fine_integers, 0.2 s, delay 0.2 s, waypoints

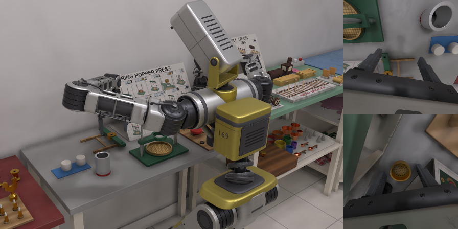R 537 -360 20, 0 1 -100, -70 71 0, 72. L 401 231 128, 0 -1 -100, 28 96 -1, 87. Base. Camera -841 935 854, 71 -57 -42, -62 -79 3
53723,-35975,2047,-11945,29014,79,7241,40070,23073,12806,-4378,-31084,93,8741,0,0,0

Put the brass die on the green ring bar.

53738,-35949,2071,-12018,28992,48,7241,34613,29892,11430,-1239,-31414,16,8741,3,-11,-5
